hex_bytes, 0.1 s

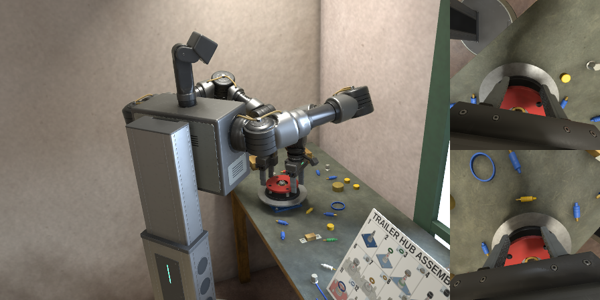R 216 873 1464, 2 100 -1, -54 0 -84, 60. L 101 873 1539, -2 100 0, 54 1 84, 60. Base. Camera 971, -4 43 90, 100 9 0

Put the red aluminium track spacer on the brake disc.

7FD80481C8008008007487FF801820800800800759800800800
